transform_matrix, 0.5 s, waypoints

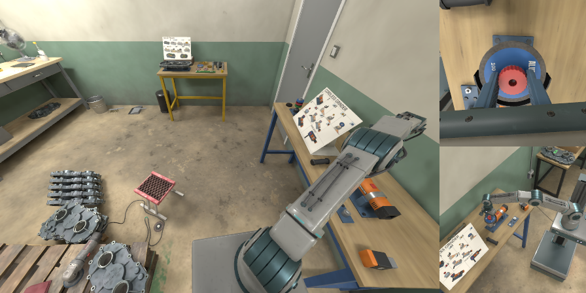R 362 -613 155, 1 0 -100, -3 -100 0, 38. Base. Camera 5 138 703, 71 -10 -70, -14 -99 0
matrix: 0.999 -0.031 0.007 0.362 -0.031 -1.000 -0.001 -0.613 0.007 0.001 -1.000 0.155; gripper: 0.038
base: 0.000 0.000 0.000

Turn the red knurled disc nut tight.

matrix: 0.969 -0.247 0.007 0.362 -0.247 -0.969 -0.003 -0.613 0.008 0.001 -1.000 0.155; gripper: 0.048
